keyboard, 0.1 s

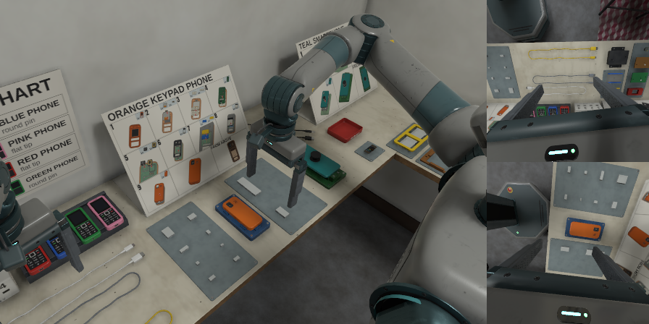R 98 663 646, 0 100 0, -69 0 72, 128. L -314 590 315, 0 100 0, -63 0 -78, 128. Base. Camera 1616, 3 67 74, 100 -4 0

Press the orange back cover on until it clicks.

esc
